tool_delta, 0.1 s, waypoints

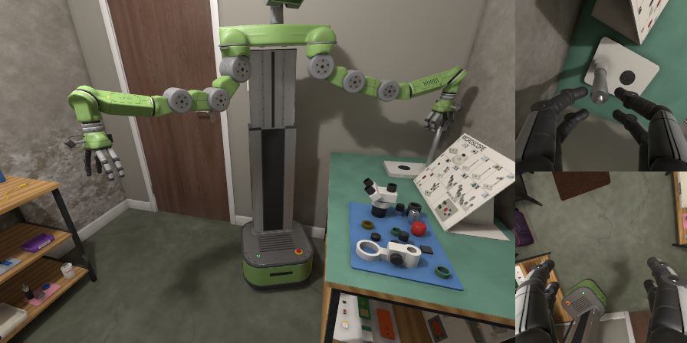R -560 351 779, 4 99 -14, -87 10 49, 126, tips 18 -74 147, 18 74 147, -18 74 147, -18 -74 147. L 910 342 1209, -1 100 7, -99 0 -15, 36, tips 18 26 146, 18 -27 147, -18 -26 146, -18 26 146. Base. Camera 1348, -1 42 91, 100 3 0

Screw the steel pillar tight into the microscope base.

R500500500500500500500 L501505500498500467501t500500500i500500499m500501500r500500500 B500500500
